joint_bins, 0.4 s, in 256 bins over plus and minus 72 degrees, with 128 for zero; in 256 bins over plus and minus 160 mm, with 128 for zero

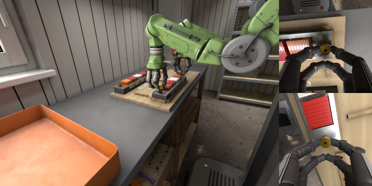R joints -7 -10 13 115 108 161 128, 381 -163 931, 0 0 -100, 98 -22 0, 18, tips 18 -17 147, 18 17 146, -18 6 142, -18 -6 142. L joints -9 -16 32 97 119 149 31, 406 144 930, 0 0 -100, 12 99 0, 18, tips 19 17 147, 18 -18 146, -18 -6 142, -18 6 142. Torso joints 822. Base. Camera 156 652 1152, 52 -75 -40, -83 -55 -6

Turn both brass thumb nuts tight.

128 128 129 126 128 128 123 38 128 114 133 128 146 136 128 136 131 128 120 132 128 129 127 129 127 129 133 36 129 138 132 128 115 133 128 124 130 128 132 130 128 128 128 128
